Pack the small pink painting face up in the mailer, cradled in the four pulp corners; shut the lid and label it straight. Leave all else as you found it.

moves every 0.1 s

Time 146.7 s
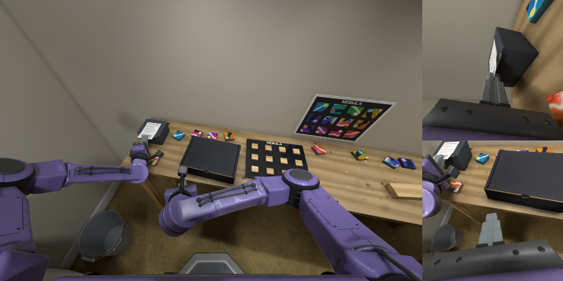C550 R474642317488571570599500516000e562610299 L419649382485513598502599487000e388580288 E500550

L500502499
L500497499
L500491499
L500483499
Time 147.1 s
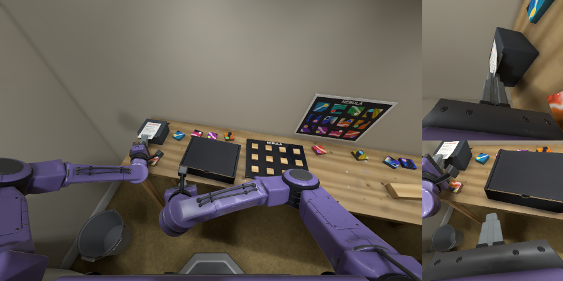C550 R474642317488571570599500516000e562610299 L420648381485514598502599487000e388579287 E500550

L500477498
L500472496
L499470495
L499474496
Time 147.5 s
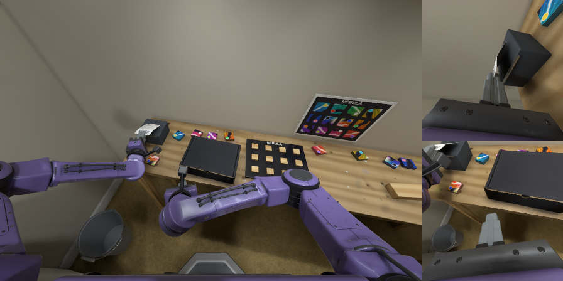C550 R474642317488571570599500516000e562610299 L419639380485514598502599486000e384574284 E500550

L500482497
L500490498
hold
hold
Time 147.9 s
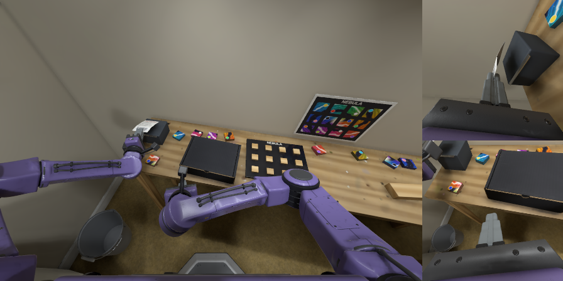C550 R474642317488571570599500516000e562610299 L419634379485514598503599486000e382572281 E500550

hold
R505499506499496500500 L507500497
R510498514498491499500 L515501494
R520496526497483498500 L530501488500501500500e507504509
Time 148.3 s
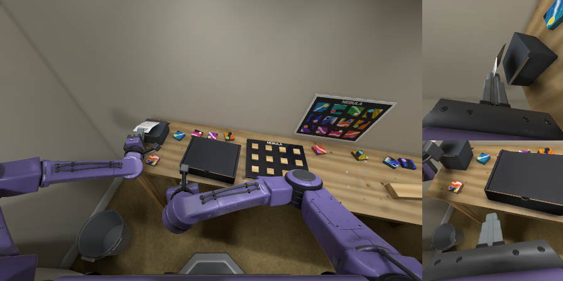C550 R476642319486572568598500521000e566610298 L421634378485514598503599486000e383572282 E500550

R528495536496476497500 L541502484
R535493545495470496500 L553502479
R538492550494466496500 L559503476500501500500
R540491552495464497500e555488482 L563503475500502500500
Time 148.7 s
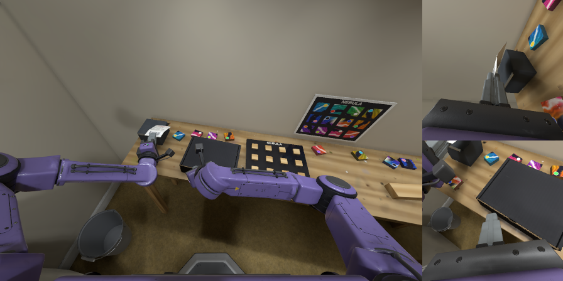C550 R486640334468577556585497552000e586610294 L438635372486514598502599486000e388573289 E500550

R541491553496463499500e545485485 L563504474
R541491552498463501500e534484489 L563503474500502500500
R540490551500464502500e522482496 L563503474
R536490546500467503500e511483502 L563503474500502500500
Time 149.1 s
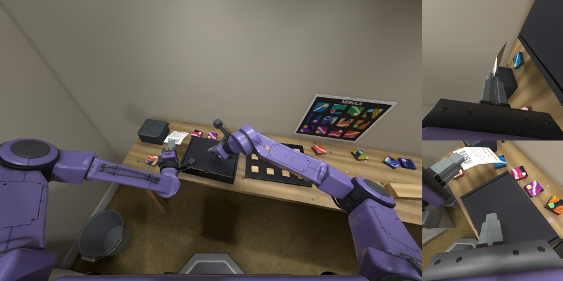C550 R501637353449579534554499584000e600604289 L460636362488514598502599486000e402576299 E500550

R531491539500471503500e501486507 L563503474
R522493528500478503500 L563503474500502500500
R514495517501486502500 L561503475e556512515
R507498508501493501500 L555502477e550512510
